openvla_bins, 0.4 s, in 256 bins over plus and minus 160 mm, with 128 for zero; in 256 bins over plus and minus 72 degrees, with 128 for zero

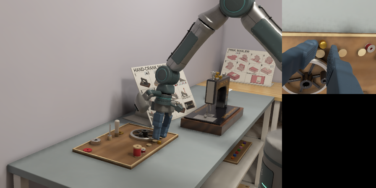R 64 170 1385, -17 98 10, -67 -4 -74, 23. Base. Camera 521, 5 -97 -23

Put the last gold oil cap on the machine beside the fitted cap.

126 141 132 128 129 128 64 128 128 128
